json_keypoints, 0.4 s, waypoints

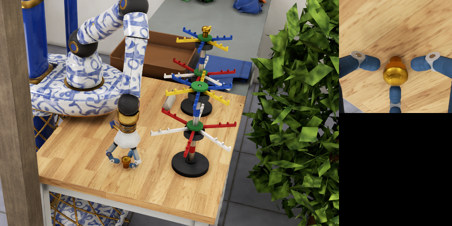R 337 -264 22, -1 0 -100, 90 44 -1, 47, tips 0 -32 133, 27 16 133, -27 15 133. Base. Camera 773 -1548 1132, -19 82 -55, 96 27 7
{"arm": {"points": [338.6, -264.1, 142.2, 307.4, -278.9, 22.5, 367.6, -249.4, 21.9], "thumb": [0.0, -31.7, 132.6], "index": [27.2, 16.0, 132.7], "middle": [-27.3, 15.4, 132.7]}, "base": [0.0, 0.0, 0.000]}

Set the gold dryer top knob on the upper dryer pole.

{"arm": {"points": [338.6, -264.1, 142.4, 314.0, -275.7, 22.6, 361.0, -252.6, 22.1], "thumb": [0.0, -23.5, 132.6], "index": [20.3, 11.9, 132.7], "middle": [-19.8, 11.0, 132.7]}, "base": [0.1, 0.0, 0.000]}
